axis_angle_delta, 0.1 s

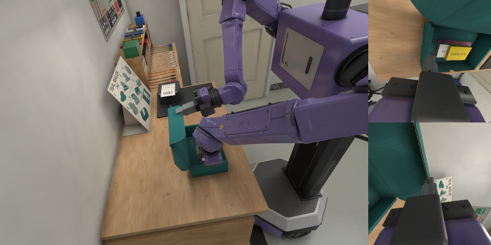R 562 25 197, 97 -3 -22, 22 -1 97, 2. L 488 180 78, -1 -27 -96, -5 -96 27, 0. Base. Camera 552 579 642, 0 -74 -67, -98 13 -15

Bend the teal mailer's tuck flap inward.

right position: 0.2 0.0 -0.1; rotation: -0.01 0.01 -1.00 0.5; gripper: 4.2
left position: 0.0 0.1 -0.6; rotation: 0.50 0.85 -0.15 0.2; gripper: 0.0
base: 0.0 0.0 0.0
